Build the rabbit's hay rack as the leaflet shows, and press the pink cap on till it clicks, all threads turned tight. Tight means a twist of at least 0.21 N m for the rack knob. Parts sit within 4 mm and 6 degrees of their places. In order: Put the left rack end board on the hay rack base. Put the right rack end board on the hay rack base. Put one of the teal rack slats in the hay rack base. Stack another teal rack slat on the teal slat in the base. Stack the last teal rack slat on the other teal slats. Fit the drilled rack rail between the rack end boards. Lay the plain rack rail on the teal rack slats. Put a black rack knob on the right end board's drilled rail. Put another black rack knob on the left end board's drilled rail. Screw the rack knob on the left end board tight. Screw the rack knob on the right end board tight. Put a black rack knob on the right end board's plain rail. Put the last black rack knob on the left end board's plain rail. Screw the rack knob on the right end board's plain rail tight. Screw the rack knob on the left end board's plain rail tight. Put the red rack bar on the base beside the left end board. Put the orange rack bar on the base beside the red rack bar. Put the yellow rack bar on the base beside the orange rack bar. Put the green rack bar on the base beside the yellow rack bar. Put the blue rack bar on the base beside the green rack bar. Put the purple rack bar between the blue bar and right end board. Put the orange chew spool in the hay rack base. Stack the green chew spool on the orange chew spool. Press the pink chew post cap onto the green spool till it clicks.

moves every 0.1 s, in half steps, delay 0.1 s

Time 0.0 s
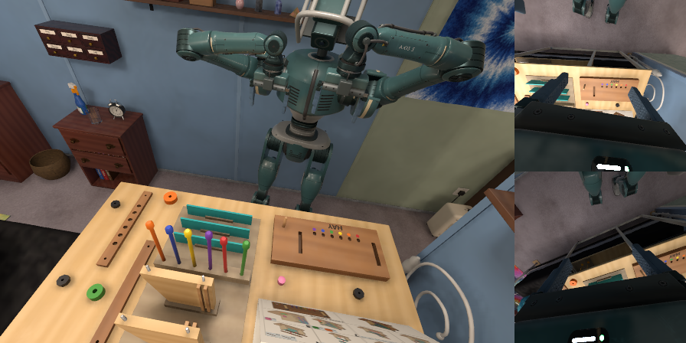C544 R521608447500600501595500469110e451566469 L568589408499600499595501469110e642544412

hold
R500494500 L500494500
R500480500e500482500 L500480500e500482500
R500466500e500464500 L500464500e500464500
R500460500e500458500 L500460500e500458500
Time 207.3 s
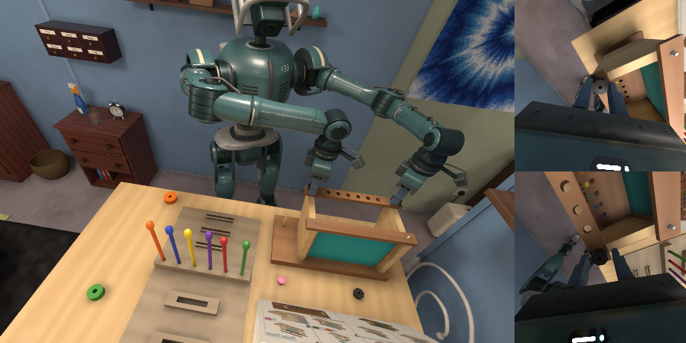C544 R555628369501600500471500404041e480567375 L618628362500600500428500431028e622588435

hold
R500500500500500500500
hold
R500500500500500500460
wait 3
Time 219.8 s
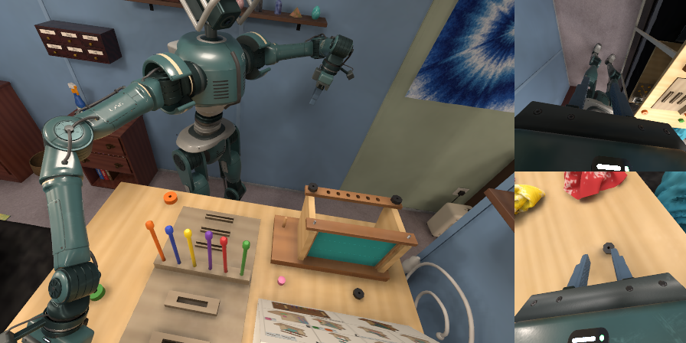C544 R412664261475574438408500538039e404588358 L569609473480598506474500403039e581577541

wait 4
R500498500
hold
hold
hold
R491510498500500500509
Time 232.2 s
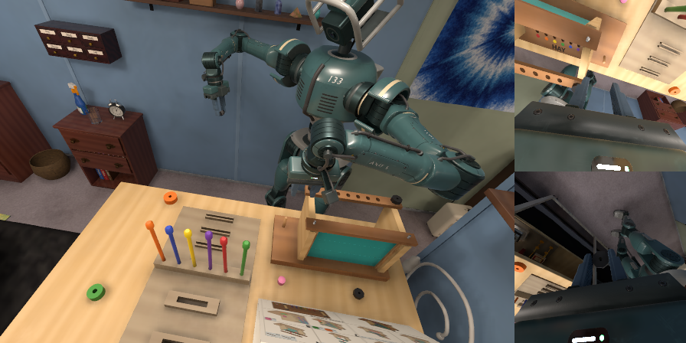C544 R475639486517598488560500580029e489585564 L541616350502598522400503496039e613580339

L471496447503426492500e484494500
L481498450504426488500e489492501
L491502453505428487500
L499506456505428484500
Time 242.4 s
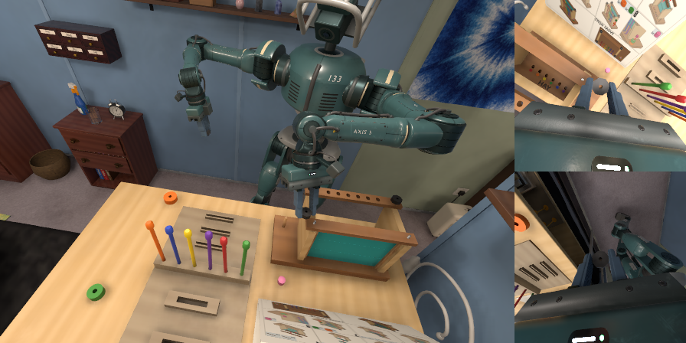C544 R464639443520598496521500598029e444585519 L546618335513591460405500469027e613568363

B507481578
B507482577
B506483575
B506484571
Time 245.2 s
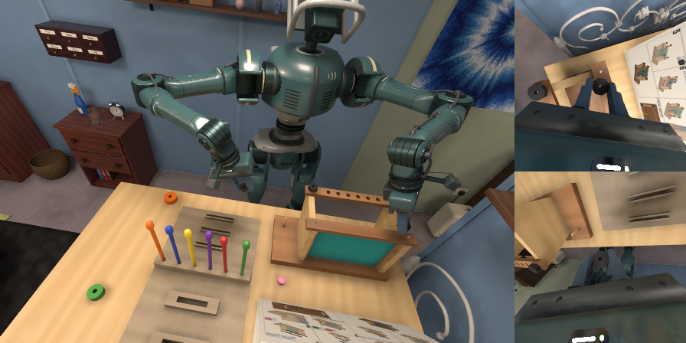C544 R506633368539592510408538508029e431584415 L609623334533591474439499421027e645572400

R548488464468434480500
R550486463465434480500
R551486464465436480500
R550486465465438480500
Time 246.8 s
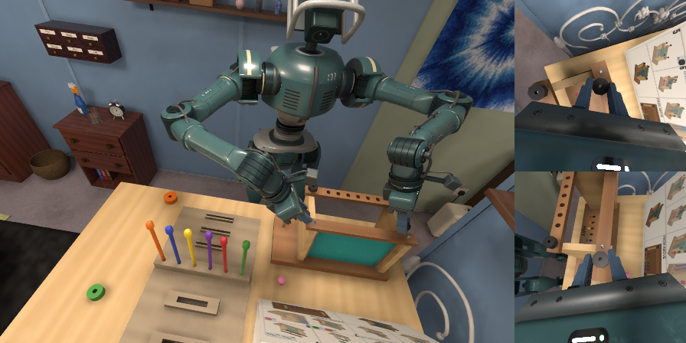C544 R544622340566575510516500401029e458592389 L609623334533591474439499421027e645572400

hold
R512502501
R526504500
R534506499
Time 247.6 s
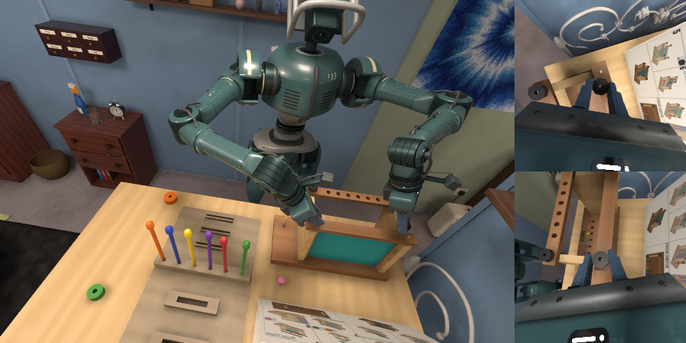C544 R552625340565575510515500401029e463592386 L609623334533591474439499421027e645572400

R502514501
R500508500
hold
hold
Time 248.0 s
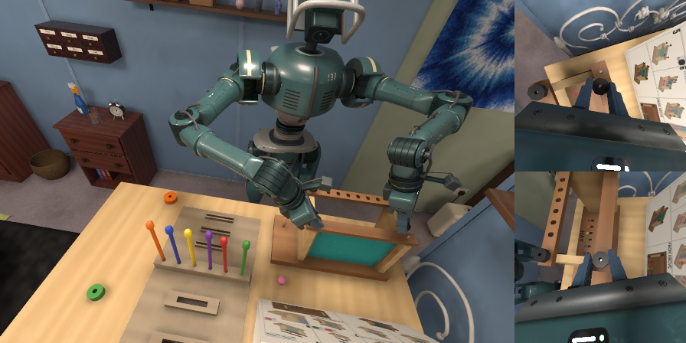C544 R552627340566575510515500401029e463594386 L609623334533591474439499421027e645572400

R500500500498510499500
R500502500498524499500
R500502497498536499500
R500502497500546500500
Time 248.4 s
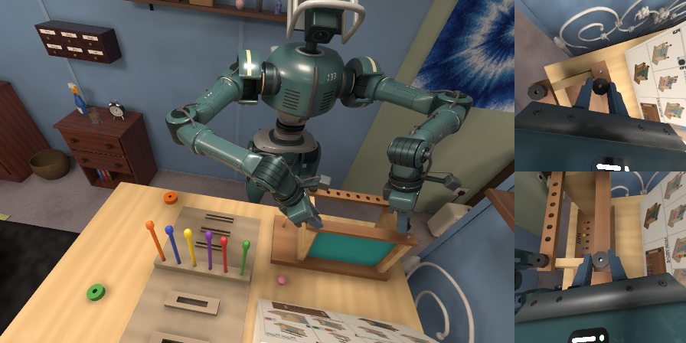C544 R553627340566575501502499400029e461593388 L609623334533591474439499421027e645572400

R500502497500550500500
R500502497500550500500 L500500500
R498502499500550500500
R498502499500548500500
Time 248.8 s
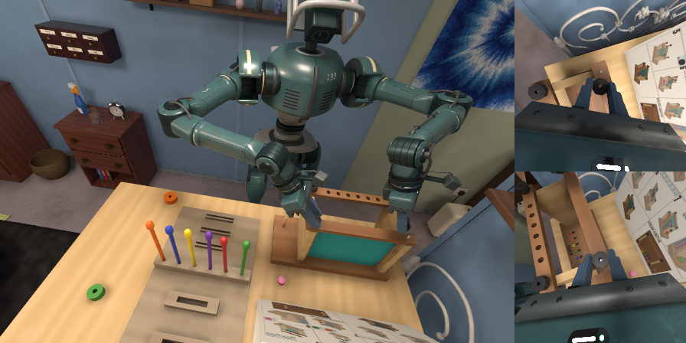C544 R552627339562575476465499406029e455590391 L609623334533591474439499421027e645572400

R498502499501540498500
R498502499501528498500
R500500500502514501500
hold
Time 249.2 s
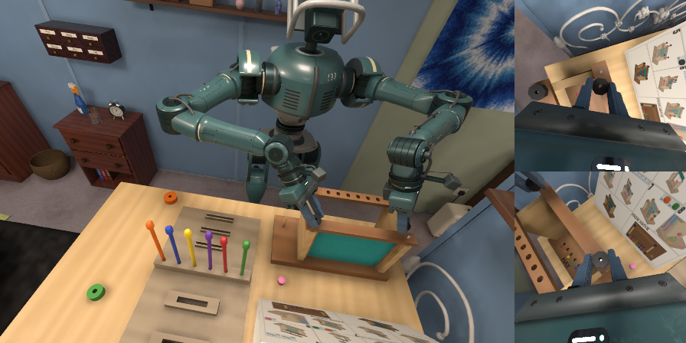C544 R552627339554574461442499419029e454588391 L609623334533591474439499421027e645572400

hold
R500500500500500500510
hold
hold
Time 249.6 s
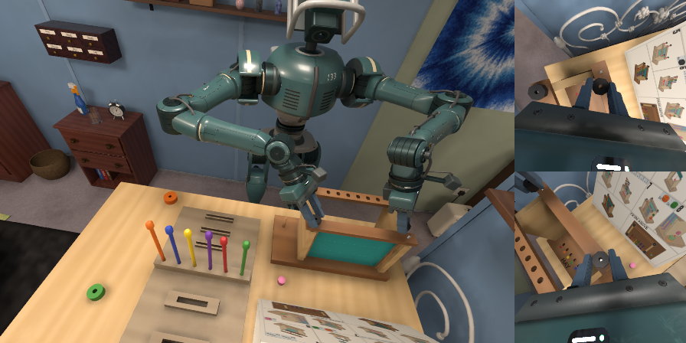C544 R552627339553575460441499419035e454588391 L609623334533591474439499421027e645572400

R500500500
R500498500
R500488500
R500476500
R499468502498490509500
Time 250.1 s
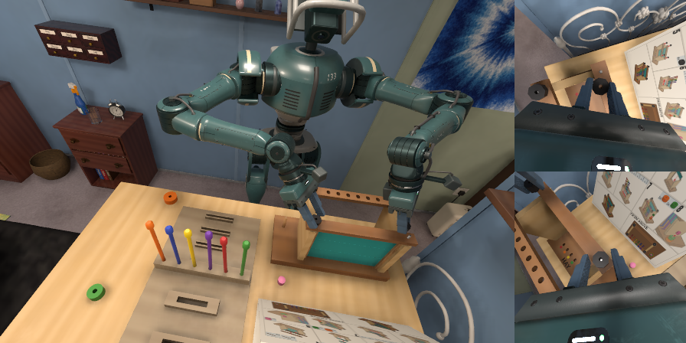C544 R552626339553575460441499419039e454587391 L609623334533591474439499421027e645572400

R499466502494478518500e511466493
R499474502487464530500
R496486502482452539500
R496494502482444542500
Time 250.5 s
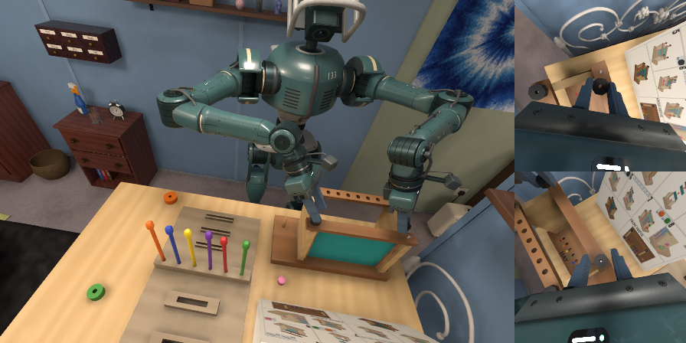C544 R552620339550578463451491413039e457581389 L609623334533591474439499421027e645571400

R496496502484440540500
R498498503485438539500
R498500503488436539500
R496500502489434537500
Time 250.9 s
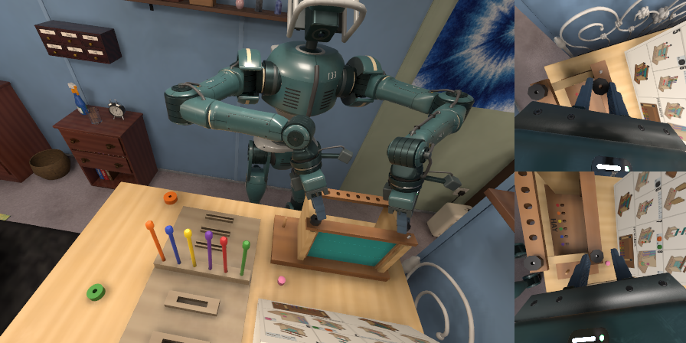C544 R551619339537589473506469405039e463576386 L609623334533591474439499421027e645571400

R496502502491434534500
R498502503493432532500
R499502502497430530500
R499502502499432527500
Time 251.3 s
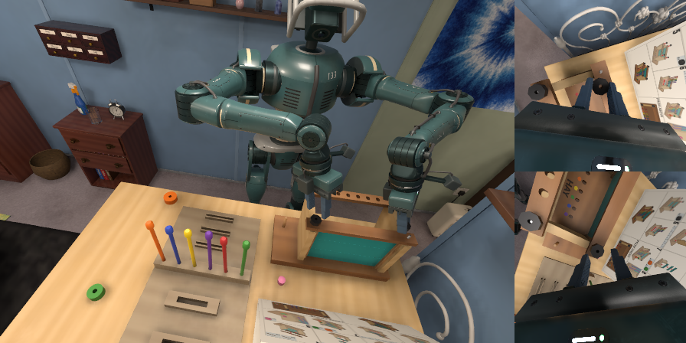C544 R550619340524596483559471424039e471574384 L609623334533591474439499421027e645571400

R499504502500430526500
R500506500501428524500
R501508498504430521500
R503510500504434518500
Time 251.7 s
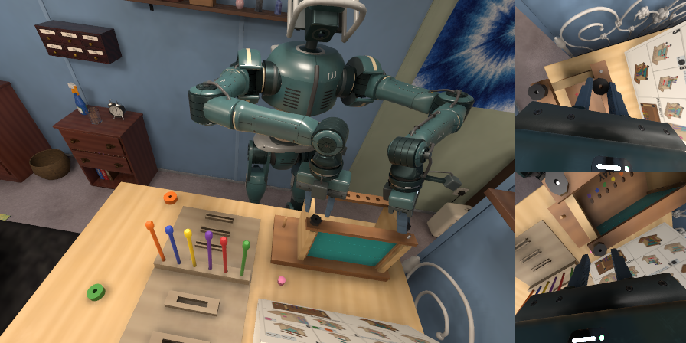C544 R550620340511599493593487467039e479573381 L609623334533591474439499421027e645571400

R503512500506442515500
R504510498505458509500
R504508498503474505500
R501504498502488504500
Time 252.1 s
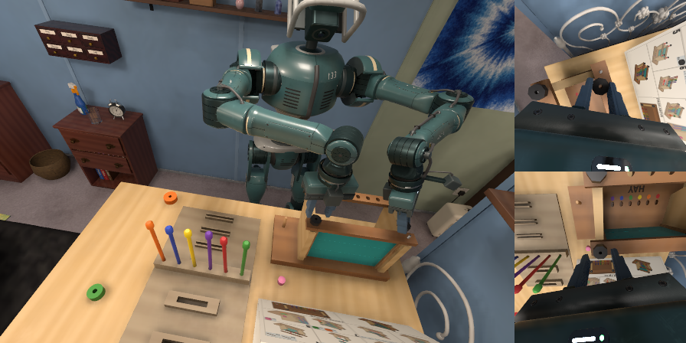C544 R551622340502600500600498509039e486573380 L609623334533591474439499421027e645571400

hold
hold
hold
hold
R498504499500508500500
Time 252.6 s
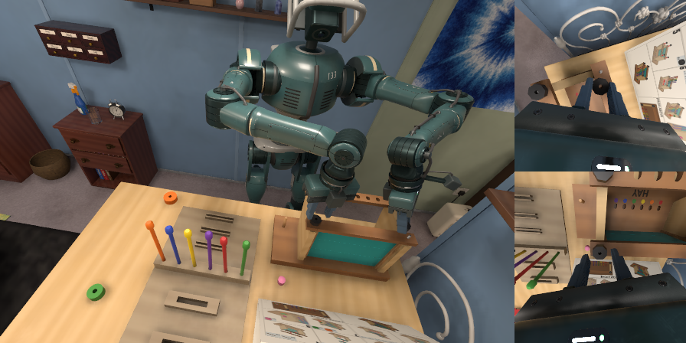C544 R551622340500600501599500514039e488573379 L609623334533591474439499421027e645571400

R498508499500518500500
R498514499500526500500
R498518499500530500500
R500522500500520500500
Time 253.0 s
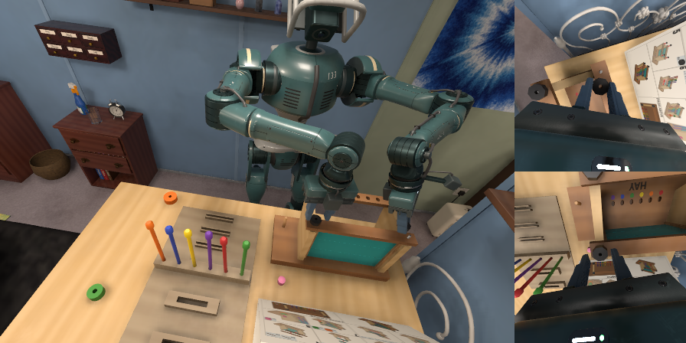C544 R551624339500600501600500502039e488574379 L609623334533591474439499421027e645571400

R500524500
R500516500
hold
hold
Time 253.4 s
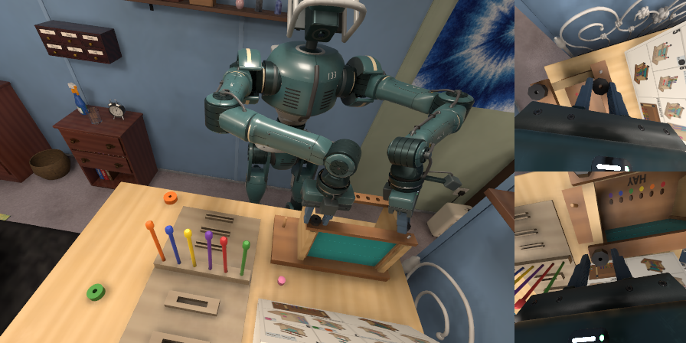C544 R551629339500600501600500493039e487576379 L609623334533591474439499421027e645571400

L509500495
L517500488
L524502486
L525504484
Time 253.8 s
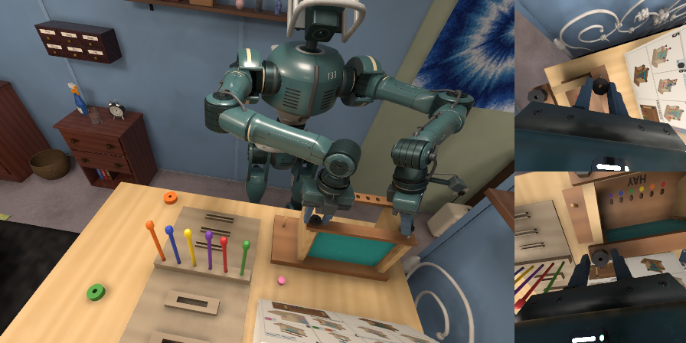C544 R551629340500600501600500493039e487576379 L611623333533591474439499421027e646572400

L517508488
L507514495
L501516498
L500512500
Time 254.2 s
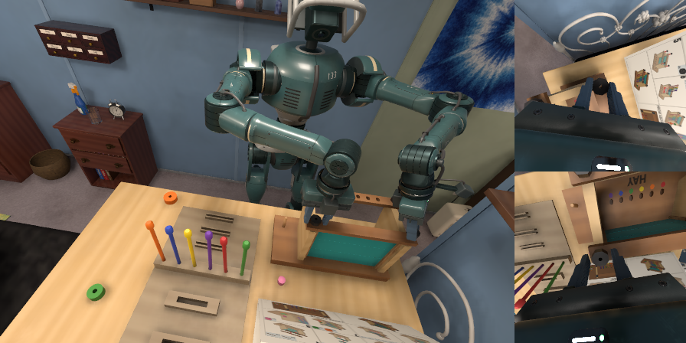C544 R551629339500600501600500493039e487576379 L614625331533591474439499421027e646573400

L500508500500502500500
hold
hold
hold
L500500500500510500500
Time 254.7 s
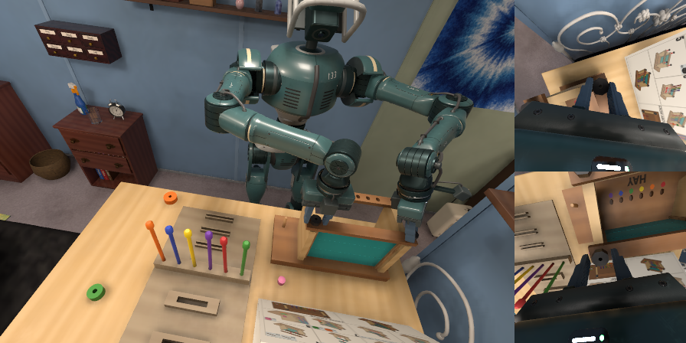C544 R551628339500600501600500493039e487576379 L614627330533591473438499421027e647574400

L500502500500522500500
L499502502499536502500
L500502500499546502500
L500500500500550500500
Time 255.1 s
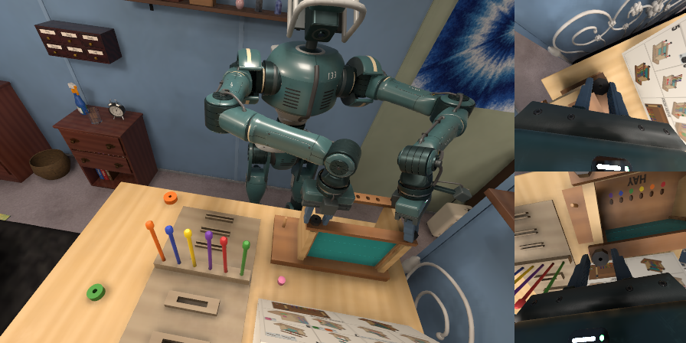C544 R551629339500600501600500493039e487576379 L614627330528590468426499432027e650574402

L497498500500552500500
L497498500500552500500
L497498500500548500500e525502520
Re502494501 L499498502500540500500
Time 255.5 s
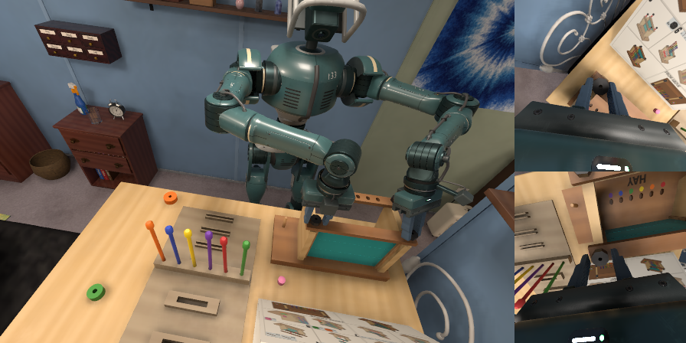C544 R551629339500600501600500493039e487576379 L614627330514590460406499466027e658576407

L499498502500528500500
L499498502499514502500
hold
hold
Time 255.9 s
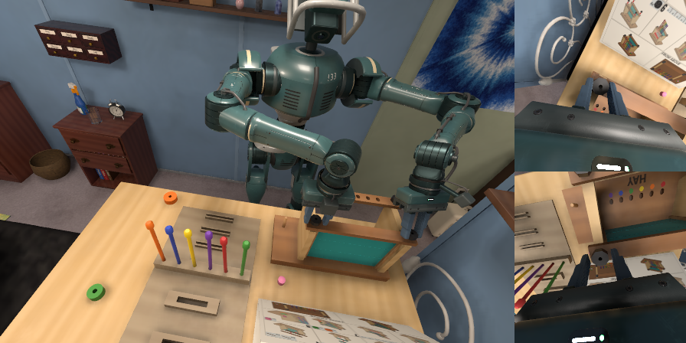C544 R551628339500600501600500493039e487575379 L614627330505590457401499487027e661576410

L499498502500500500512
hold
L500500500
hold
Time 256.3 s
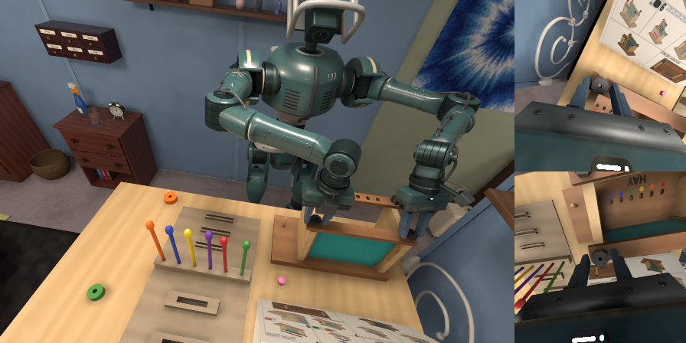C544 R551628340500600501600500493039e487575379 L614627330505590457401499488039e661576410

L501500498
L500488500
L500476500
L500470500501490506500
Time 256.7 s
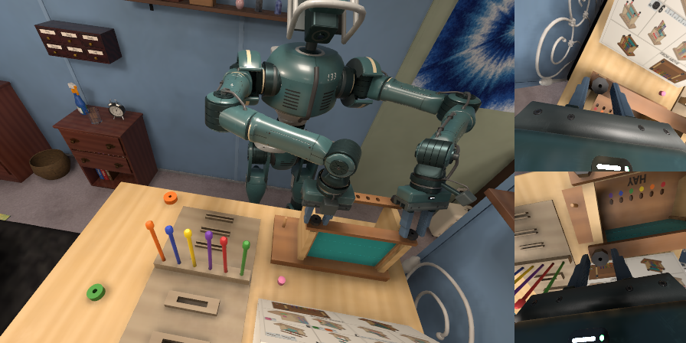C544 R551629339500600501600500493039e487575379 L614625330505590457401499487039e661576410

L500470500503474512500
L502476501502456520500e496484499
L502486501503440525500
L499492502505434529500
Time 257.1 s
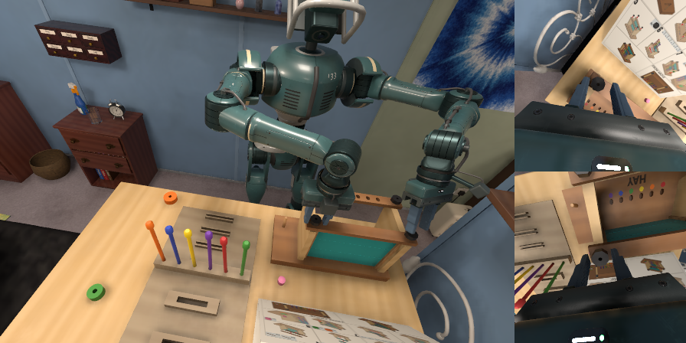C544 R551628339500600501600500493039e487575379 L614619330504591460408488463039e660573410

L499496502505432529500
L499496502505430527500
L500496500506430525500
L500496500506430525500e492496497
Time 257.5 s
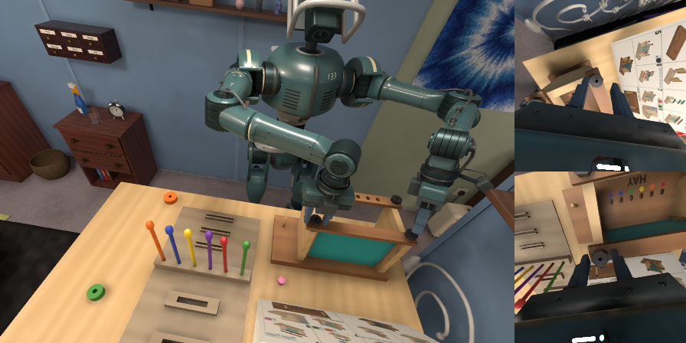C544 R551629340500600501600500493039e487575379 L614618331504594465443474422039e659574408

L500498503504430524500
L500498503504430524500
L499498502504430524500
L500500500504430521500
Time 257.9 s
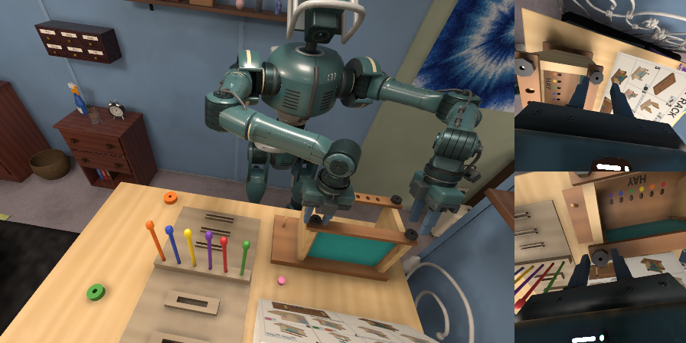C544 R551629340500600501600500493039e487575379 L614618331503595470490471405039e657573407

L500500500505430519500e489496491
L500500500505428519500
L499500502505426519500
L499500502505428517500
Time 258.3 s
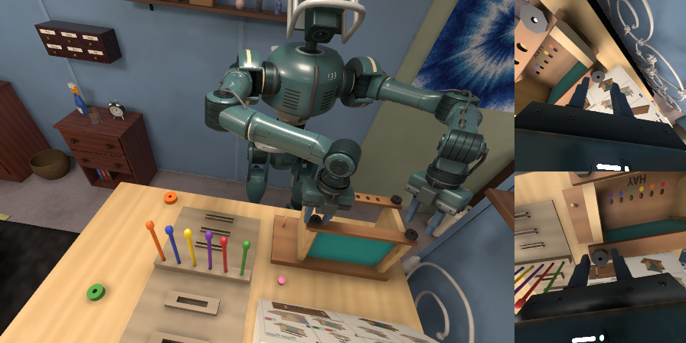C544 R551628339500600501600500493039e487575379 L614618331503597476552478418039e655573406

L500500500505430517500
L502500501505428517500e494494498
L502500501505426514500
L500500500506428512500
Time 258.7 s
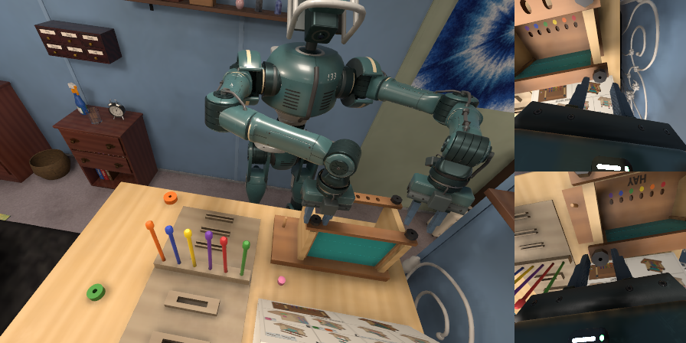C544 R551629340500600501600500493039e487575379 L614618332502598481590490458039e653574404

L499502502505428514500
L500502500505426514500
L500502500504426511500
L500502500505426509500e489494494
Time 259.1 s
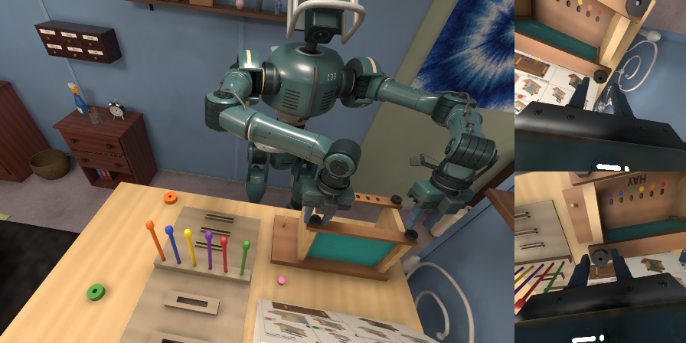C544 R551628340500600501600500493039e487575379 L614618332501599486599500512039e652574403

L500502500505426509500
L500500500505426509500
L500502500505428507500
L500504500505428507500
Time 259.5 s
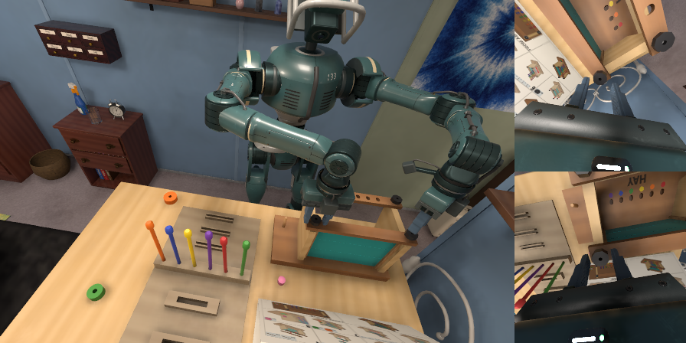C544 R551628340500600501600500493039e487575379 L614618332501600491577505564039e649574402

L501506498505426507500e492498497
L501506498506426505500
L500504497505426504500
L500506497505432504500
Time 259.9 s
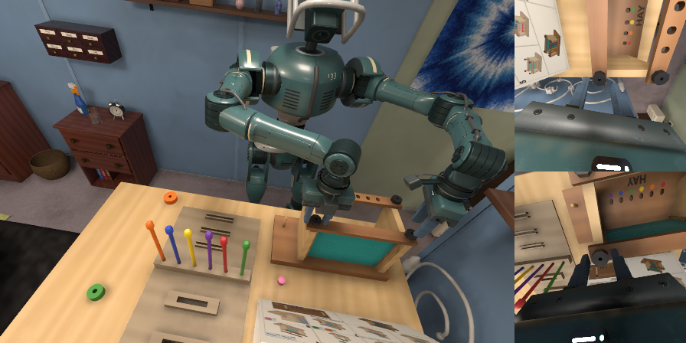C544 R551628340500600501600500493039e487575379 L614619332500600495537504593039e647574401

L500508497505440504500
L500506497504456501500
L500504497503474500500
L500502500500488500500
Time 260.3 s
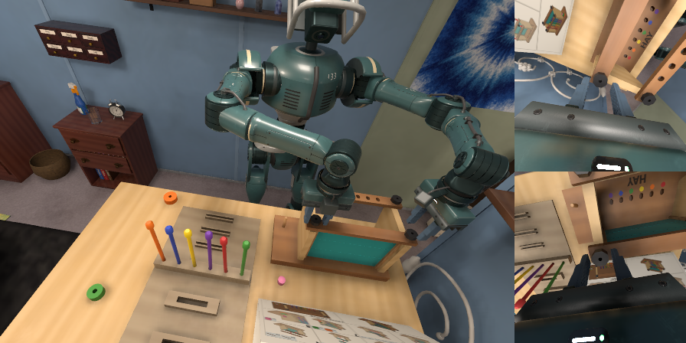C544 R551629339500600501600500493039e487575379 L614621331500600499491501600039e645575399

hold
L500500500
L500500497500500500500
hold
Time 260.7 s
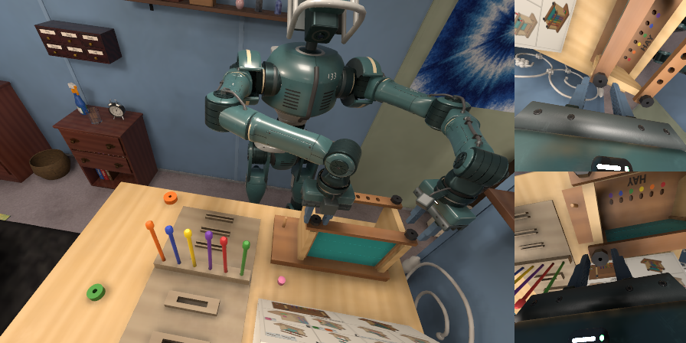C544 R551628340500600501600500493039e487575379 L614621331499600499488501599039e645575399

L500500500
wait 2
L502506501
L500514503500498500500
L502522501e503502500
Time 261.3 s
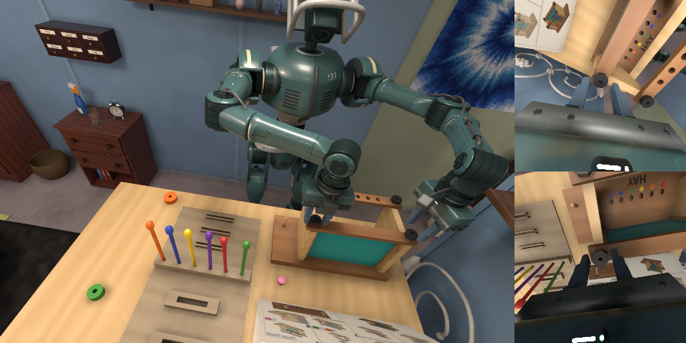C544 R551628339500600501600500493039e487575379 L614622331499600499488501599039e645575399

L502524501
L500520500
L500516500
L500508500
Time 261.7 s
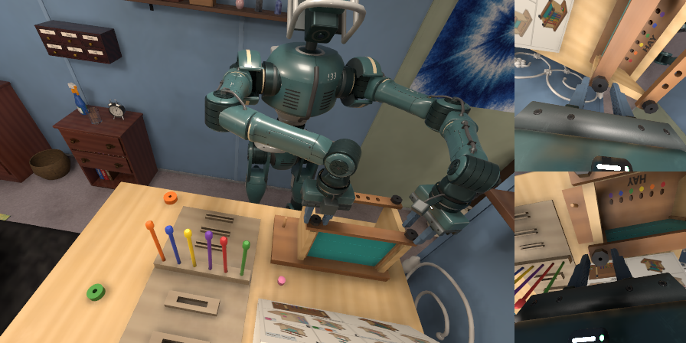C544 R551628340500600501600500493039e487575379 L614626331499600499487501599039e646577399

hold
hold
R500500500500500500461 L500500500500500500461
hold
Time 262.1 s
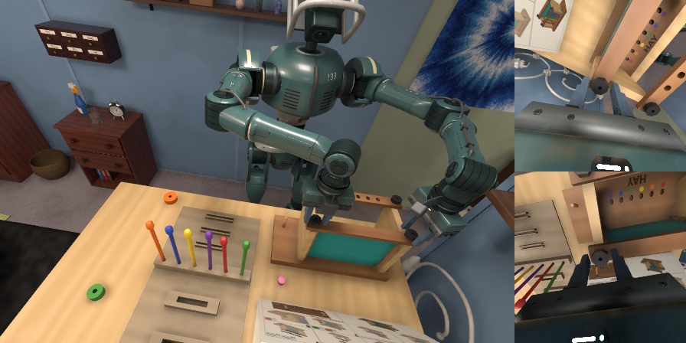C544 R551629340500600501600500493039e487575379 L614627331500600499487501599039e646577399

hold
hold
R500500500500504500500 L500500500500504500500
R500500500500522500500 L500500500500522500500
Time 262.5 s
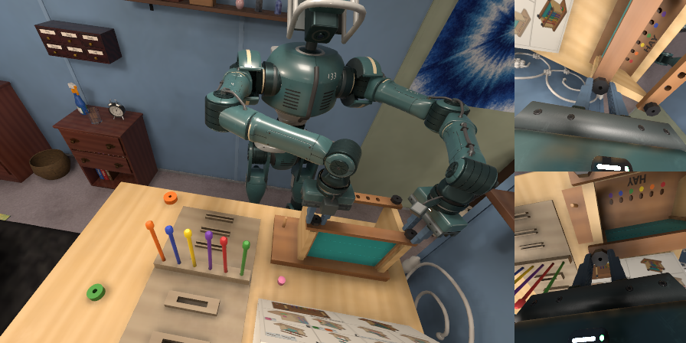C544 R551629339500600501600500493027e487575379 L614627331499600499487501599027e646577399

R500500500500546500500 L500500500500548500500
R500500500500574500500 L500500500500578500500
R500500500500596500500 L499500502500600500500
R500500500500606500500 L499500502500610500500e498496499
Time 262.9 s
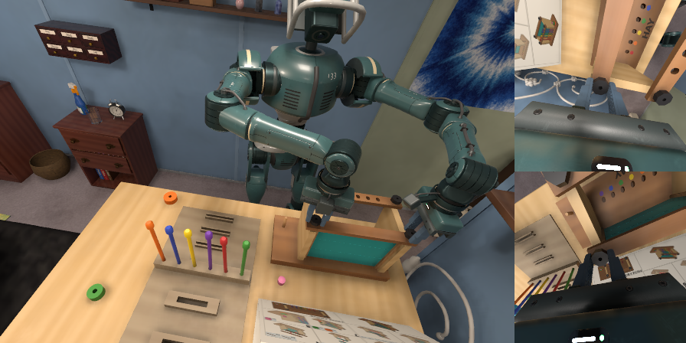C544 R551629339500600501592500460027e487575379 L614628331499600499522501598027e646578399

R500500500500606500500 L499500502500610500500
R500500500500608500500 L499500502500612500500
R500500500502606501500 L500500503500612500500
R500500500502608501500 L500500503500614500500e502498501
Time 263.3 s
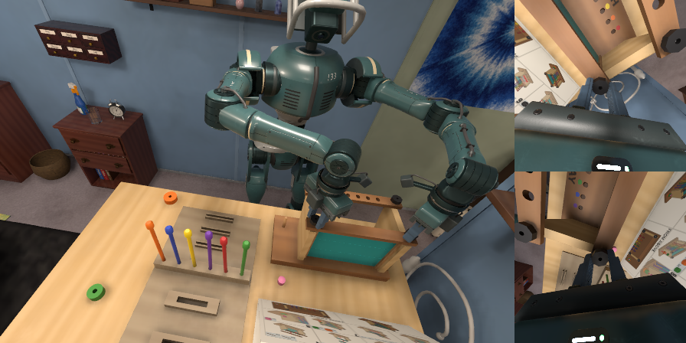C544 R551629340500600500544500410027e487574380 L614628331499600500582501558027e645578399

R500500500500608500500 L500500503500612500500
R500500500500608500500e502490501 L500500503499612502500
R500500500501608498500 L500500503499612502500
R500500500501608498500 L502500501500612500500
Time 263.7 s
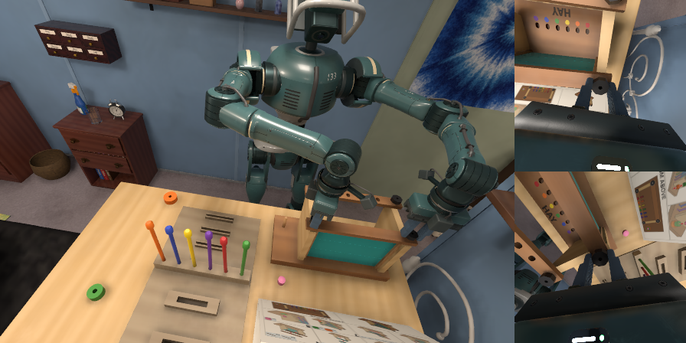C544 R551629340500600500455500411027e488572380 L614628331499600500594500466027e645578399

R500500500503608500500 L502500501500612500500e500498500
R500500500503608500500 L502498501500612500500
R500498500501606498500 L502498501498612499500
R500498500500608500500 L502498501497612500500
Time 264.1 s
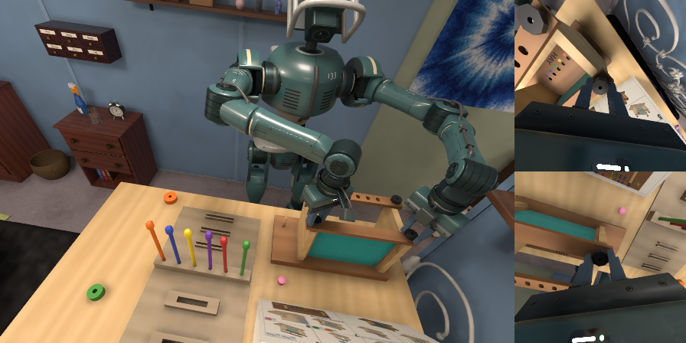C544 R551629340500600501404500472027e488571380 L614628331499600500536500407027e645579399

R500498500501608498500e503484502 L502498501499612502500e503498502
R500498500501608498500 L502498501498612499500
R498498499500608500500 L502498501498612499500
R498498499500606500500 L502498501500610500500e500496500
